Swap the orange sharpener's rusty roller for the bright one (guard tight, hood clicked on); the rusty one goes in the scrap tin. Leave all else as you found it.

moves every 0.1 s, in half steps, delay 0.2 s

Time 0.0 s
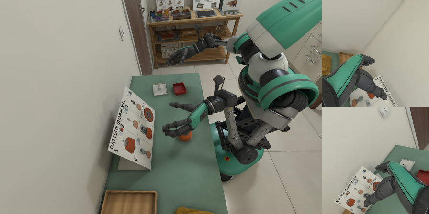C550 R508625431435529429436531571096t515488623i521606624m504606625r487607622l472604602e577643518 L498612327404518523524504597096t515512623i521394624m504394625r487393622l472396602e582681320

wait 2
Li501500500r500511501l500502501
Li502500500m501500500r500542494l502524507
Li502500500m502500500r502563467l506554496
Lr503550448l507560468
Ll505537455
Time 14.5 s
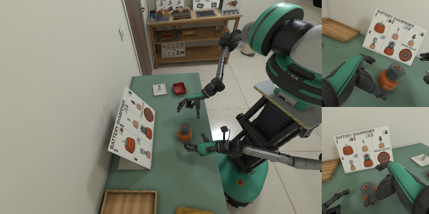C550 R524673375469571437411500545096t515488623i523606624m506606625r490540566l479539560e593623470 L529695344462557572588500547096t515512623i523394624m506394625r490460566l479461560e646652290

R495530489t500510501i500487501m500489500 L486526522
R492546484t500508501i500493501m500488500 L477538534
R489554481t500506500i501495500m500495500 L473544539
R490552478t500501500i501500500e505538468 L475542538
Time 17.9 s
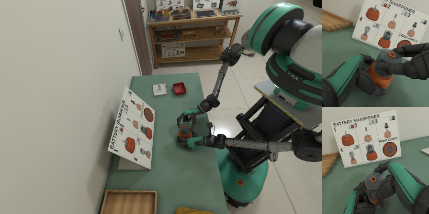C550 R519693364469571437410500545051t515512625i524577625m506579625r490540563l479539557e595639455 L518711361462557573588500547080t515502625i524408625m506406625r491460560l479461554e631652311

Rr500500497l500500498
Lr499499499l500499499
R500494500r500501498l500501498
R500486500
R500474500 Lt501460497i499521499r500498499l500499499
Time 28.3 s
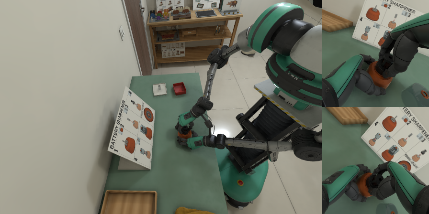C550 R519699363500600501404500472036t515521624i524571625m506572625r490543556l478542551e573633449 L518711361461557572588500547080t516502625i524408625m506406625r490457556l478459551e631652311

R499498503497414499500e451432513
R497498502499426498500
R495498503499432498500m500481493
R495498503499432498500
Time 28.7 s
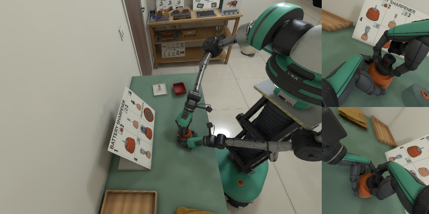C550 R519699363500600500446500416036t514521624i524571625m506573625r490543556l478542551e564619456 L518711361461557572588500547080t516502625i524408625m506406625r490457556l478459551e631652311

R497496502500430500500
R497496502500428500500
R497496499499420498500
R497496499501404497500
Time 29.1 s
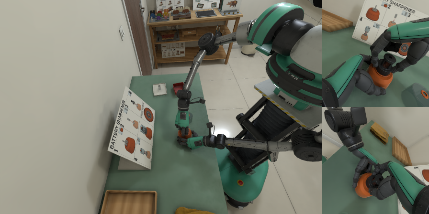C550 R519699364499600500493500400036t515521624i525571625m506573625r490543556l478542551e558614452 L518711361462557572588500547080t516502625i524408625m506406625r490457556l478459551e631652311

R497496499502394499500
R499496498500392500500e459504402
R499496498502390499500
R499496498502390499500
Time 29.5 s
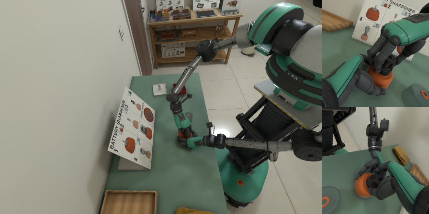C550 R519699364500600500556500417036t515521624i525571625m506573625r490543556l478542551e553618439 L518711361462557572588500547080t516502625i524408625m506406625r490457556l478459551e631652311

R499496498502390499500
R499494498503390501500e482480401
R499494498503416501500t501520495i498490498m500490497
R498494497503458501500t501500500i500499500m500499500
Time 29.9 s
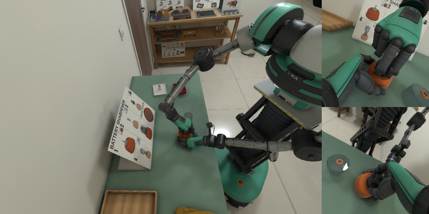C550 R519699364500600499598500483036t515521624i525571625m506573625r490543556l478542551e546617418 L518711361462557572588500547080t516501625i524408625m506406625r490457556l478459551e631652311

Rt500499500i500501500m500501500
Rt499498500i500501500m500501500 Lt501456495m500522498
Rt499498500i500501500m500501500
R500498500502500499500t499498500i500501500m500502500
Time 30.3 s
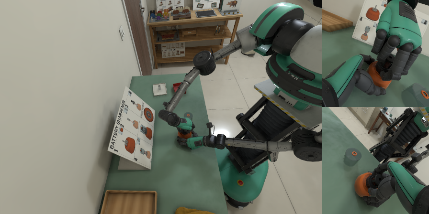C550 R518699364500600499598500521040t516519625i525574626m507575626r490543556l478542551e545615409 L518711361462557572588500547080t516501625i524408625m506406625r490457556l478459551e631651311

Rt500493499i499507499m500507499r500498504l500499501
Rt500495500i499508500r500499503l501498505
Ri499505500m500503500r500498507l500499504
Ri500499500m500499500r500500504l500499503
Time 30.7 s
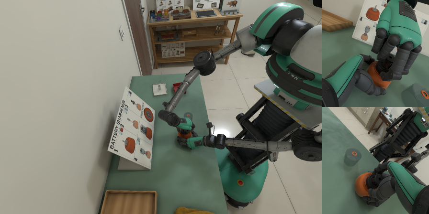C550 R518699364500600500598500521046t514516624i525577625m507578626r490543557l478541551e545615409 L518711361462557572588500547080t516501625i524408625m506406626r490457556l478459551e631651311

R503500501500526500500t500501500r500500503l500500502
R503500501500574500500i500498500r500500502
R501500502500608500500m500499500r500500502l501500502e508508591
R499500503500620500500r500500502
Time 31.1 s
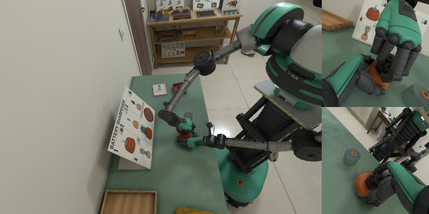C550 R518699364500600500599500514053t515513624i524580625m507581625r490541563l478540556e545615410 L518711361462557572588500547080t516501625i524408625m506406626r490457556l478459551e631651311

R499498503499622498500l500500502
R499498503497624499500r500499501e537496620
R500498500498618501500r500499501
R500498500497606499500l501499501
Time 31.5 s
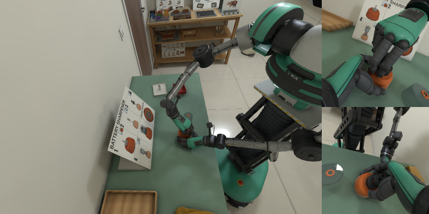C550 R519699364500600501577501437051t515514624i524580625m507580625r490541565l479540558e549617431 L518711361462557572588500547080t516501625i524408625m506406626r490457556l478459551e631651311

R501500502498596501500
R501500502498586501500
R503500498498576501500e522494536
R503498498498570501500e532518527
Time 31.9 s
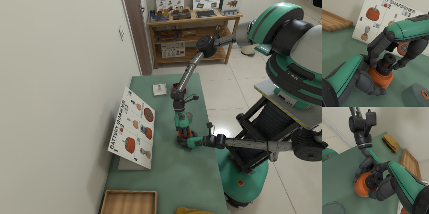C550 R518699364500600501509501400051t515514624i524580625m507580625r490540566l479539560e556614449 L518711361462557572588500547080t516501625i524408625m506406626r490457556l478459551e631651311

R505500497498570501500e549546520
R503500498498576501500e562566509
R500500500499582503500
R498500501501594502500
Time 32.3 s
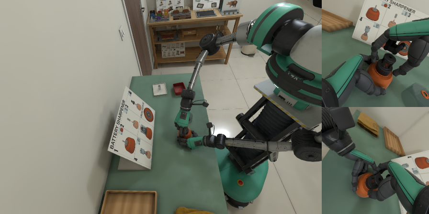C550 R519699364501600500457500410051t515514624i524580625m507580625r490540566l479539560e563617455 L518711361462557572588500547080t516501625i524408625m506406626r490457556l478459551e631652311

R500500500501610502500
R500500500501620502500
R500500500502622503500
R502500499503622501500t500505500i500495500m500495500
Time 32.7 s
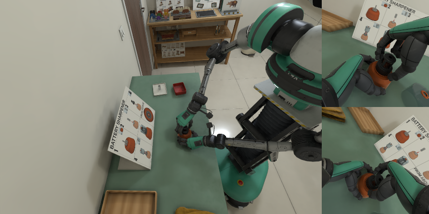C550 R519699363501600499409500458051t515514624i524580625m507580625r490540566l479539560e574632451 L518711361462557572588500547080t516501625i524408625m506406626r490457556l478459551e631652311

R503500501503624501500
R504498499504596499500t500505500i500495500m500495500e508530393
R506500498504548499500t500499500i500495500m500495500
Ri500495500m500495500
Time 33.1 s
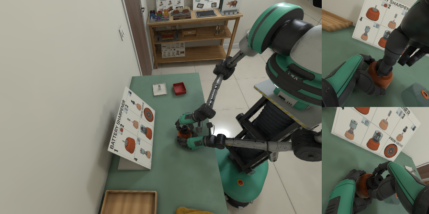C550 R518698364499600498411500545044t515517624i524576625m507576625r490540566l479539560e582647429 L518711361462557572588500547080t516501625i524408625m506406626r490457556l478459551e631652311

Rt501506499i499497499m500497499
Rt502522496i499491498m499491497r500500498l500501498
R502500499500474500500t503534490i498485496m499486494r500500497l501500497
R500500500500426500500i498484496m499485494r500500497l501500497
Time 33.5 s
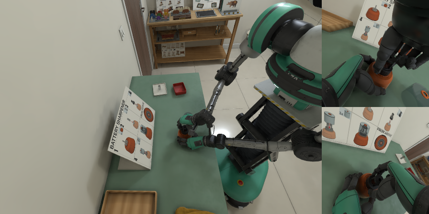C550 R519698364499600500422499563040t515517624i524573625m507573625r490540566l479539560e582648422 L518711361462557572588500547080t516501625i524408625m506406626r490457556l478459551e631652311

R500498500500390500500t503528492m500485495r500500497l501500497e483460615
R500498500500380500500t502522495i499487498m500488497r500500497
R500500500500378500500t502525494i499486497r500500497l500500498
R502500499499376498500t502527492i499485496m500486495r500500497l500500498e456416589
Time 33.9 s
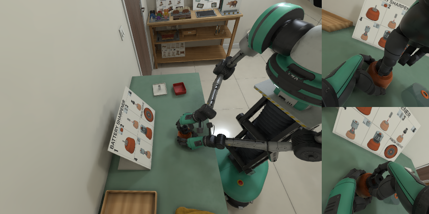C550 R519698364499600500402499521036t514521624i523572625m506572625r490540563l479539556e580644436 L518711361462557572588500547080t516501625i524408625m506406626r490457556l478459551e631652311

R502500499499386498500t503529491i498484496l500500498
R503500501499404498500t503529492i498485496m500486495r500501497l500501498
R503498501499414498500t504528492e449434517
R501498502499420498500
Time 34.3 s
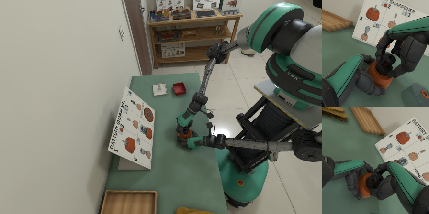C550 R519699363500600501421500438036t514520624i524572625m506572625r490540559l479539554e572628454 L518711361462557572588500547080t515501625i524408625m506406626r490457556l478459551e631652311

R498498501499426498500r499501499l500501499
R498498501499428498500
R500498500499426498500
R500498500499414498500t502528492r500502499l500501499
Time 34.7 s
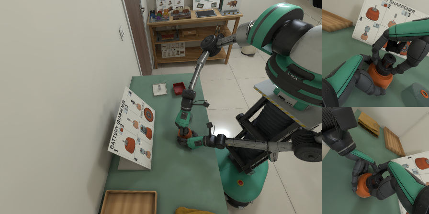C550 R519699364500600501469501405037t515520624i524572625m506571625r490541557l479540552e562617455 L519711361462557573588500547080t515502625i524408625m506406626r490457556l478459551e631652311

R500498500499404498500
R500498500499392498500
R502498499500384500500e456504402
R502496499500380500500
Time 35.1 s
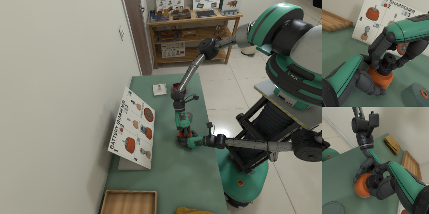C550 R519699364500600500530500404036t515520624i524572625m506572625r490543556l478542551e557619446 L518711361462557572588500547080t515502625i524408625m506406626r490457556l478459551e631652311

R500496500500378500500
R502498499500378500500e469484386
R502496499503380501500t502525493i499487497m500488496
R500496500503412501500t501512498i499494499m500495499
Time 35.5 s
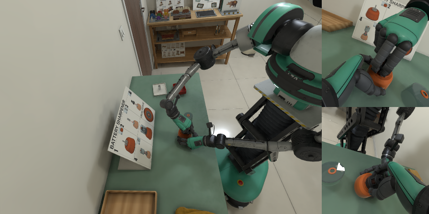C550 R519699364500600499592499461037t514520624i524572625m506571625r490543556l478542551e549619424 L518711361462557572588500547080t515502624i524409625m506407626r490457556l478459551e631651311

R499496498503460501500t499500500i500501500m500501500
Rt500499500i500501500m500501500
Rt500499500i500502500m500502500
Rt500499500i500502500m500502500
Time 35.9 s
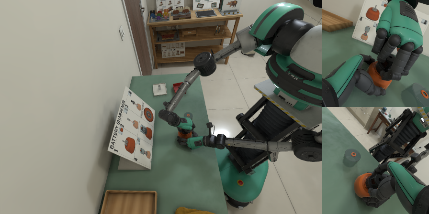C550 R519699364501600500598499521039t515519624i524573625m506572625r490543556l478542551e546617410 L518711361462557573588500547080t515502624i524409625m506407626r490457556l478459551e631651311

Rt500497500i500504500m500504500
Rt500495500i500505500m500506500r500498504l500498504
Rt500496500m500504500r500499503l500499503
Rr500498506l501498506
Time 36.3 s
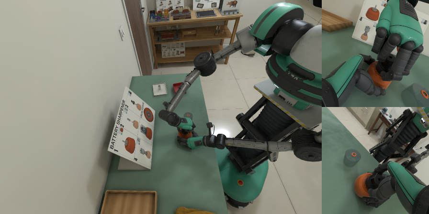C550 R519698364501600500598499521044t515517624i524576625m506575625r490543556l478542551e546617409 L518711361462557572588500547080t515502624i524409625m506407626r490457556l478459551e631651311

R501500502500502500500r500500504l501500503
R500500500500536500500t501500500r500500504l500500503
R500500500500582500500r500500502l500500502e503506563
R498500501500612500500r500500502
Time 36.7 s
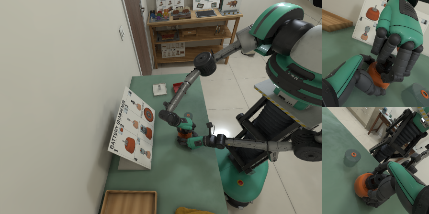C550 R519698364501600500598499521051t515513624i524580625m506579626r490541562l479540556e546617410 L518711361462557572588500547080t515502624i524409625m506407626r490457556l478459551e631651311

R499500503500622500500r500500502
R499500503497624499500l501500501e534504619
R498498501497622499500r500499501
R498498501498614501500r500499501
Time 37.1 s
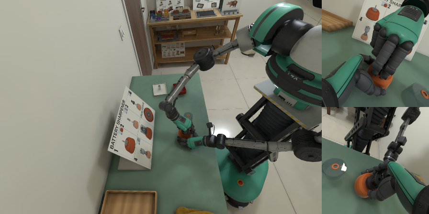C550 R519699364500600501587500451051t515513624i524580625m506579626r490541565l478540558e549619427 L518711361462557572588500547080t515502624i524409625m506407626r490457556l478459551e631652311

R500500500498604501500l500499501
R500498500498596501500
R500500500498588501500
R502500499498580501500e531504535
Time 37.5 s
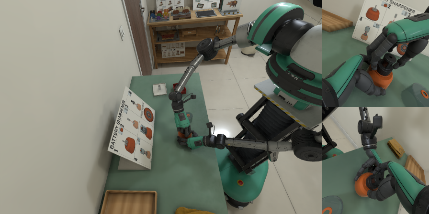C550 R519699364500600501523501403051t515513624i524580625m506579626r490540566l479539559e557617447 L518711361462557572588500547080t515502624i524409625m506407626r490457556l478459551e631651311

R504500495498576501500e546534525
R504498495498578501500e564564513
R501498497498584501500e571574498
R498500501499592503500
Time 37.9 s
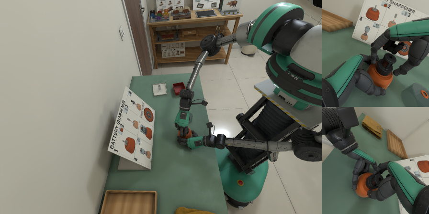C550 R519699364501600501463501407051t515513624i524580625m506579626r490540566l479539560e563618455 L518711361462557572588500547080t515502624i524409625m506407626r490457556l478459551e631651311

R496500501502604503500
R497500499501616502500
R497500499501622502500
R500500500501624502500t500504500i500497500m500496500
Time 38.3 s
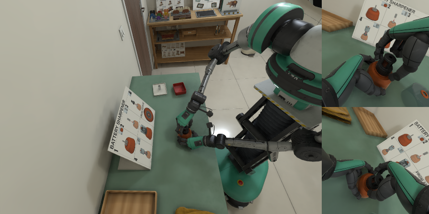C550 R519698364501600499414500450051t515513624i524580625m506579626r490540566l479539560e577634451 L518711361462557572588500547080t515502624i524409625m506407626r490457556l478459551e631651311

R502498499503624501500t500505500i500495500m500495500e524552371
R502498499504612499500t500505500i500495500m500495500
R501498497504568499500t499500500i500495500m500495500
R502500499503524501500t500499500i500495500m500495500
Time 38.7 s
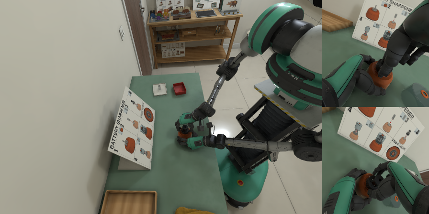C550 R519698364500600498407501536046t515516624i524577625m506576626r490540566l479539560e586648429 L518711361462557572588500547080t515502624i524409625m506407626r490457556l478459551e631651311

Ri500495500m500499500
R503500501i500495500
R502500499502490499500t500507499i499497499m500495498l500500499
R501500497500446500500t501519497i498492498m500490497r500500497l500501498 Lt503456495
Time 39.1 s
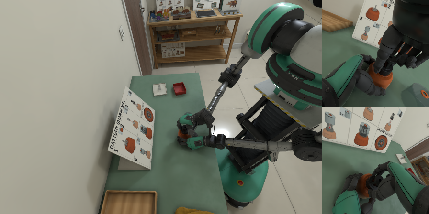C550 R518698364499600500422500562041t515516625i524571625m506573626r490540566l479539560e587650419 L518711361462557572588500547080t515502624i524409625m506407626r490457556l478459551e631651311

R501500497500402500500t502528493i498487496m500485495l501500497e490474608
R503498498500382500500t502519496i499491498m500489497r500500497l501501497
R504498499500378500500t501522495i499489497m500488496r500500497e467438620
R504498499497378499500t501524494i499488497m499487496r500500497l501500498
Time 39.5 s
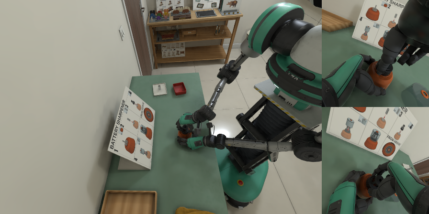C550 R518698363500600500405500530037t515519624i523570625m506572625r490540564l479539558e586648430 L518711361462557572588500547080t516502624i524409625m506407626r490457556l478459551e631651311

R504498499499380498500t501527493i498486497m499485495r500500497l500500498
R504498499497392499500r500500497l500500498
R503498501497406499500l500500498
R502498503499414498500r500501497l500501498e440434514
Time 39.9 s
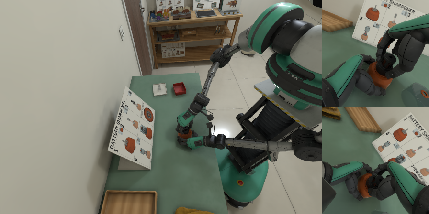C550 R519698363500600501417501445037t515520624i524570625m506572625r490540561l479540555e577634451 L518711361462557572588500547080t516502624i524409625m506407626r490457556l478459551e631651311

R501498504499418498500
R499498503499422498500
R499498503499420498500r499501499l500501499
R499498503499410498500
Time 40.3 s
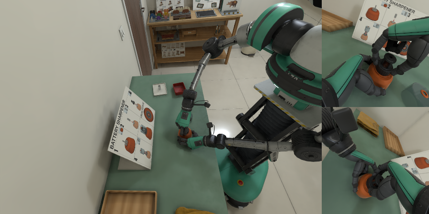C550 R520698363499600501468500405036t515520624i523570625m506572625r490541557l479541552e565621455 L519711361462557572588500547080t516502624i524409626m506407626r490457556l478459551e631652311

R499498503499400498500
R499498503499390498500t501526493i499486496r500502499
R499498503499382498500
R498498501500380500500
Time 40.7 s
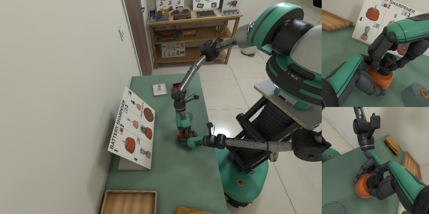C550 R520699364500600500531500405036t515520624i523570625m506572625r490542557l478542551e559621446 L519711361462557572588500547080t516502624i524409626m506407626r490457556l478459551e631652311

R498498501503378501500e456482387
R498498501503378501500
R497496499503382501500t501523494i499489497m500488496e475474401
R497496499502418499500t500510498i500496499m500495498
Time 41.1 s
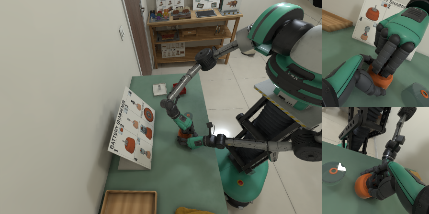C550 R520699365500600499593500463036t515519624i524570625m506572625r490543556l478542551e550621425 L518711361462557572588500547080t516502624i524409626m506407626r490457556l478459551e631652311

Rt500499500i500501500m500501500
Rm500501500
R500498500501500502500t500499500i500501500m500501500
Rt500498500i500502500m500502500
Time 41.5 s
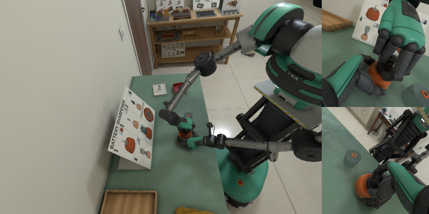C550 R519698365501600500598499521039t515518624i524571625m506573625r490543556l478542551e546618411 L518711361462557572588500547080t516502624i524409626m506407626r490457556l478459551e631652311

Rt500496500i500505500m500504500
R500498500500500500500t500495500i500507500m500506500r500499502l500498504
Rt500498500i500506500r500498506l500499503
R500500500r500499504l501498504
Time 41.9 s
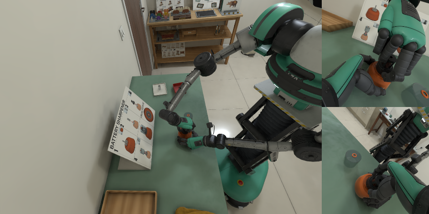C550 R519698365500600500598500521044t515515624i524574625m506575626r490543556l478542551e546618411 L518711361462557572588500547080t516502624i524409626m506407626r490457556l478459551e631652311

R500500500500504500500r500499506l501499504
R500500500500540500500t500501500m501500500r500499505l501499504
R500502500500586500500r500498503l500500503
R498500501500614500500r500500502
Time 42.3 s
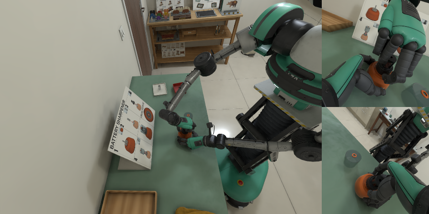C550 R519698365500600500598500520052t515513624i524579625m506580626r490541562l479539556e546618411 L518711361462557572588500547080t516502624i524409626m506407626r490457556l478459551e631652311

R498500501500622500500r500500501l500500501e528510611
R498498501497622499500
R500498500497622499500
R500498500498616501500
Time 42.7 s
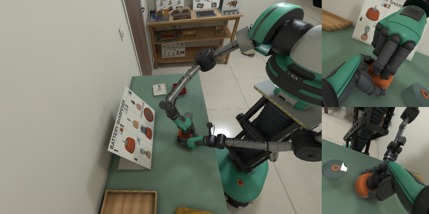C550 R519698365500600501586501449051t515514624i524579625m507580626r490540565l478539559e550621428 L518711361462557572588500547080t516502624i524409626m506407626r490457556l478459551e631652311

R500498500498606501500e538482583
R500500500498596501500
R500500500498588501500e529490548
R503500498498584501500e542518534
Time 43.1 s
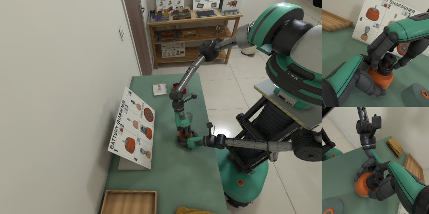C550 R519698365500600501520501402051t515514624i524579625m507580626r490540566l478539559e559620448 L518711361462557572588500547080t516502624i524409626m506407626r490457556l478459551e631651311

R504498495498582501500e563550518
R501498494498586501500e579576500
R497500499499594503500
R498502501501604502500
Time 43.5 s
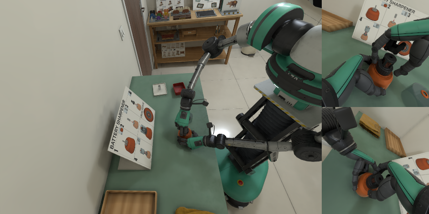C550 R520698364501600500458501409051t515514624i524579625m507580626r490540566l478539559e568623455 L518711361462557572588500547080t516502624i524409626m506407626r490457556l478459551e631651311

R497498499502614503500
R497498499502622503500
R499498498502624503500t500501500i500499500m500498500
R502500499503624501500t500505500i500495500m500494500
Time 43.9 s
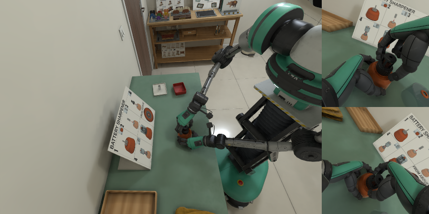C550 R519698364501600499408501461051t515514624i524579625m507580626r490540566l478539559e583640448 L518711361462557572588500547080t516502624i524409626m506407626r490457556l478459551e631652311

R502500499503622501500
R502498496503586501500t500505500i500495500m500494500
R502498496503538501500t501500500i500495500m500494500
Ri500495500m500494500
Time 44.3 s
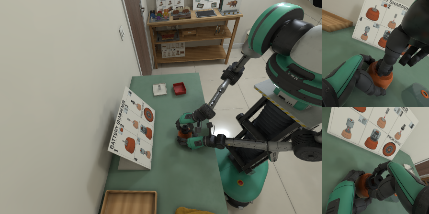C550 R519698364500600499413501548044t514516624i524576625m507575626r490540566l478539559e592652421 L518711361462557572588500547080t516502624i524409626m506407626r490457556l478459551e631652311

Ri500495500m500499499
Rt501509499i499498499m499496498
R502500499500464500500t501521496i499493498m499491496r500500497l501501498
R499500498500416500500t502526494i498490497m499488496e494486595
